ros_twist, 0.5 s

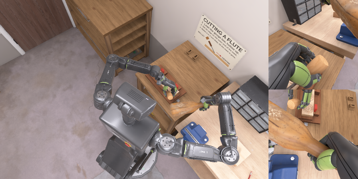R 397 -297 1074, -39 -18 -90, 63 67 -40, 0, tips 15 49 120, 21 52 126, 4 45 123, -13 47 122, -27 49 109. L 405 -63 979, -37 -32 -87, -60 80 -4, 32, tips 15 -23 124, 22 -71 125, 4 -69 125, -12 -65 121, -28 -67 109. Base. Camera -173 -203 2278, 33 26 -91, 59 -81 -2

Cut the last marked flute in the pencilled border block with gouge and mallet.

right_twist: {linear: {x: 0.009, y: -0.009, z: -0.001}, angular: {x: 0.06, y: 0.03, z: 0.07}}
right_gripper: {position: 0.000}
right_thumb: {thumb_x: 0.000, thumb_y: 0.000, thumb_z: 0.000}
right_index: {index_x: 0.000, index_y: 0.000, index_z: 0.000}
right_middle: {middle_x: 0.000, middle_y: 0.000, middle_z: 0.000}
right_ring: {ring_x: 0.000, ring_y: 0.000, ring_z: 0.000}
right_little: {little_x: 0.000, little_y: 0.000, little_z: 0.000}
left_twist: {linear: {x: 0.002, y: 0.000, z: 0.007}, angular: {x: 0.00, y: 0.00, z: 0.00}}
left_gripper: {position: 0.017}
left_thumb: {thumb_x: 0.000, thumb_y: 0.000, thumb_z: 0.000}
left_index: {index_x: 0.000, index_y: 0.000, index_z: 0.000}
left_middle: {middle_x: 0.000, middle_y: 0.000, middle_z: 0.000}
left_ring: {ring_x: 0.000, ring_y: 0.000, ring_z: 0.000}
left_little: {little_x: 0.000, little_y: 0.000, little_z: 0.000}
cmd_vel: {linear: {x: 0.000, y: 0.000}, angular: {z: 0.000}}
